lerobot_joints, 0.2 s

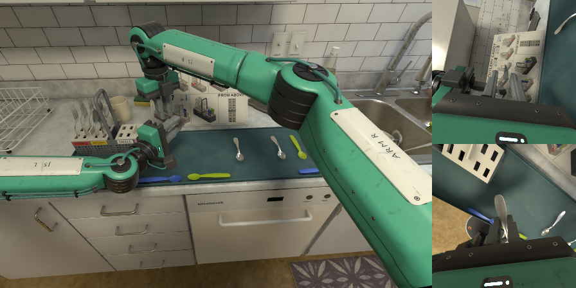R joints 99 -8 -87 50 -84 97 14, 677 126 1106, 0 0 -100, 69 -73 0, 13. L joints 90 48 -109 125 -25 -51 -160, 625 86 1102, 87 -50 1, 1 -1 -100, 24. Torso joints 648. Base. Head -3 41. Camera 141 -3 1446, 75 -4 -66, -6 -100 0
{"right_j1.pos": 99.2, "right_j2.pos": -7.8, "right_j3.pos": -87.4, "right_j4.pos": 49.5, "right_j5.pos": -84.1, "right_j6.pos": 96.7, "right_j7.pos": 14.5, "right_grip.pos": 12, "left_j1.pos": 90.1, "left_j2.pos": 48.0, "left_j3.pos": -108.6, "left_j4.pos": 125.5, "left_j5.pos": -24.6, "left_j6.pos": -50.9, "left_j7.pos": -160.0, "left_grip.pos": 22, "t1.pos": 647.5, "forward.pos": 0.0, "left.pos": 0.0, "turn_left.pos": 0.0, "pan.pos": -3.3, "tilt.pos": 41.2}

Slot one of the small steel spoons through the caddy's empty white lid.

{"right_j1.pos": 99.2, "right_j2.pos": -7.8, "right_j3.pos": -87.4, "right_j4.pos": 49.6, "right_j5.pos": -84.1, "right_j6.pos": 96.7, "right_j7.pos": 14.6, "right_grip.pos": 3, "left_j1.pos": 90.9, "left_j2.pos": 46.9, "left_j3.pos": -109.1, "left_j4.pos": 124.1, "left_j5.pos": -24.2, "left_j6.pos": -50.7, "left_j7.pos": -159.1, "left_grip.pos": 22, "t1.pos": 647.5, "forward.pos": -0.1, "left.pos": 0.1, "turn_left.pos": 0.0, "pan.pos": -3.2, "tilt.pos": 41.2}
